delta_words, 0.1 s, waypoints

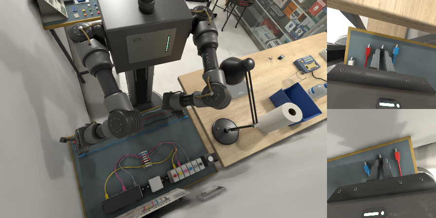R -370 1004 162, -40 91 -14, -35 0 94, 11. L 223 1003 405, 39 91 15, 37 0 -93, 11. Base. Camera 1020, 10 92 39, 99 -11 0

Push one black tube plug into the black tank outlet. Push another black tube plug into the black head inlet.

R up 5 tipaway 0 close 11 L up 5 cw 1 close 11 B500500500
